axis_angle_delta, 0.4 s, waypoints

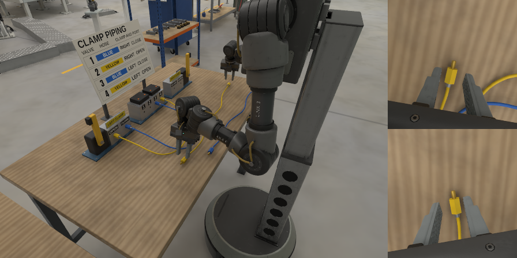R 372 -465 902, 4 -21 -98, -99 -16 -1, 33. L 299 280 902, 1 21 -98, 100 -5 0, 33. Base. Camera -57 881 1572, 36 -70 -61, -89 -45 0

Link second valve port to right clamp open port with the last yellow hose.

right position: -0.3 1.0 -3.5; rotation: -0.05 0.14 -0.99 3.1
left position: 0.1 -0.8 -3.6; rotation: -0.88 0.45 -0.15 0.7
base: 0.0 0.0 0.0
